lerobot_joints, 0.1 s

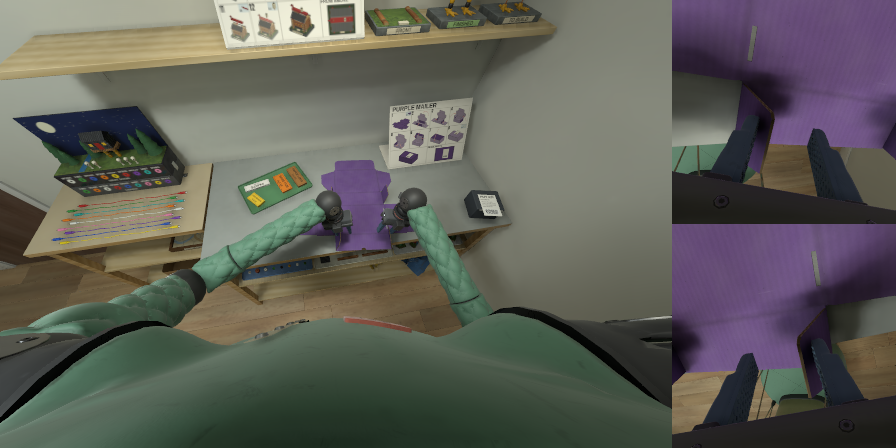R joints 0 22 -14 111 37 -98 23, 577 -226 75, 0 27 -96, 0 -96 -27, 49. L joints 25 24 -59 105 41 -84 61, 575 -49 74, 0 -26 -96, 1 -96 26, 45. Torso joints 945. Base. Camera 129 -4 888, 51 -2 -86, -3 -100 0
{"right_j1.pos": -0.3, "right_j2.pos": 22.5, "right_j3.pos": -13.8, "right_j4.pos": 111.2, "right_j5.pos": 36.7, "right_j6.pos": -97.9, "right_j7.pos": 23.3, "right_grip.pos": 45, "left_j1.pos": 25.0, "left_j2.pos": 23.6, "left_j3.pos": -58.6, "left_j4.pos": 105.4, "left_j5.pos": 41.0, "left_j6.pos": -84.2, "left_j7.pos": 60.7, "left_grip.pos": 41, "t1.pos": 944.9, "forward.pos": 0.0, "left.pos": 0.0, "turn_left.pos": 0.0}

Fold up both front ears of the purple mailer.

{"right_j1.pos": -1.7, "right_j2.pos": 19.8, "right_j3.pos": -11.3, "right_j4.pos": 108.3, "right_j5.pos": 42.2, "right_j6.pos": -93.9, "right_j7.pos": 19.7, "right_grip.pos": 41, "left_j1.pos": 22.3, "left_j2.pos": 23.0, "left_j3.pos": -56.7, "left_j4.pos": 103.0, "left_j5.pos": 43.8, "left_j6.pos": -75.5, "left_j7.pos": 56.6, "left_grip.pos": 41, "t1.pos": 945.4, "forward.pos": 0.1, "left.pos": 0.2, "turn_left.pos": 0.0}
